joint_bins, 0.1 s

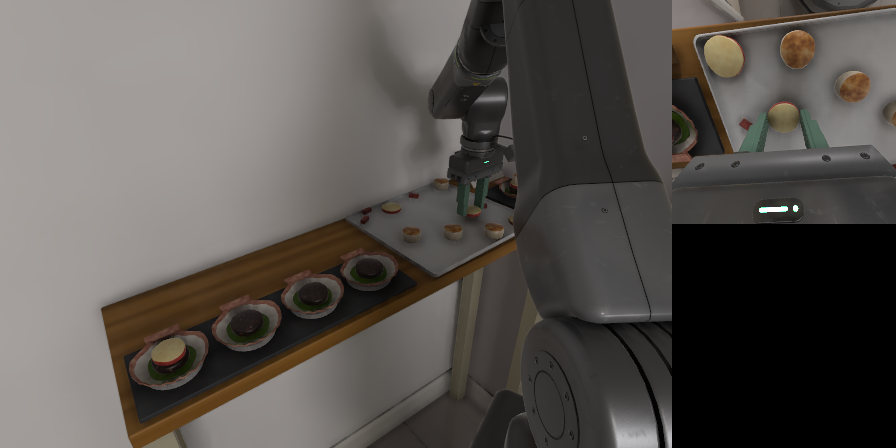R joints 53 52 70 0 59 -33, 359 -512 30, 0 1 -100, 35 94 1, 41. Torso joints 482. Base. Camera 104 265 443, 54 -68 -49, -80 -60 -6

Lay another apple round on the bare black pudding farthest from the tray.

126 122 130 128 132 130 93 128 128 128 128
